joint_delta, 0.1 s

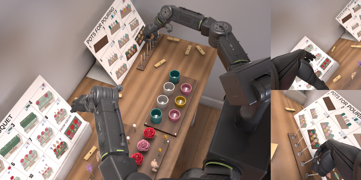R joints 77 64 -82 48 118 -59 -56, 581 -520 874, 0 0 -100, 87 50 0, 0, tips 15 31 90, 16 44 92, 5 36 62, -8 34 55, -18 33 50. L joints 140 36 -120 101 100 -61 52, 541 118 1132, 0 0 -100, -99 17 0, 81, tips 13 10 103, 18 -89 104, 3 -90 105, -11 -90 102, -24 -88 86. Torso joints 658. Base. Camera 148 532 1993, 27 -53 -81, -91 -41 -4

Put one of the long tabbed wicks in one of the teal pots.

R514515499528487494522501t500501500i500498500m500500499r500500499l500500500 L500500500500500500500500
